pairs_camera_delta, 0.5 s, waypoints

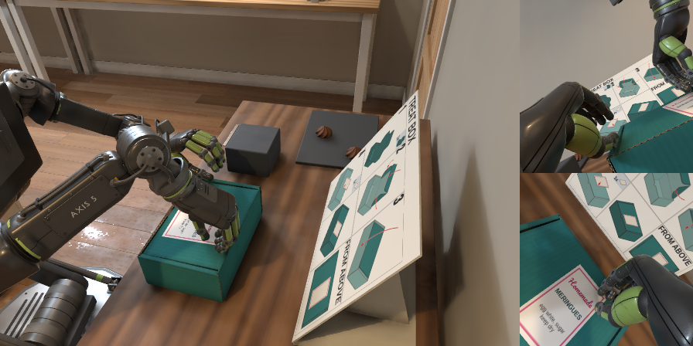R -86 111 735, -11 76 64, 99 3 13, 8, tips 15 35 124, 21 58 126, 4 58 125, -12 59 122, -27 61 109. L -104 -5 871, 78 62 -3, -45 60 66, 19, tips 15 -30 124, 21 -64 126, 4 -64 125, -13 -65 121, -28 -66 109. Base. Camera 636, -5 -78 -62

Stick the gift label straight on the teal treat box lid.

R: position x=-24 y=+2 z=+19 rotation rx=+0.0 ry=-0.1 rz=+0.1 grip=-1 thumb thumb_x=+0 thumb_y=+0 thumb_z=+0 index index_x=+0 index_y=+0 index_z=+0 middle middle_x=+0 middle_y=+0 middle_z=+0 little little_x=+0 little_y=+0 little_z=+0 | L: position x=+1 y=+8 z=+7 rotation rx=+0.5 ry=-0.7 rz=+0.6 grip=+29 thumb thumb_x=-4 thumb_y=+29 thumb_z=+1 middle middle_x=+0 middle_y=+1 middle_z=+0 ring ring_x=+0 ring_y=+1 ring_z=+0 little little_x=+0 little_y=+0 little_z=+0
